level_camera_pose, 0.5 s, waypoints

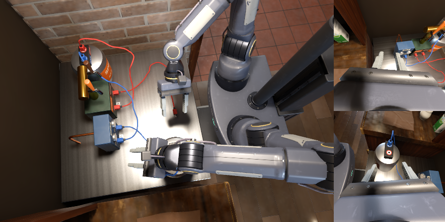R 24 804 256, 2 68 -73, -94 -24 -25, 72. L -110 734 77, -77 64 6, 8 0 100, 34. Base. Camera 1142, -1 95 30, 100 1 0
R506701314502568427406476475072 L472683269423564506508500600034 B500500500

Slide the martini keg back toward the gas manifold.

R507725287512564424401500485072
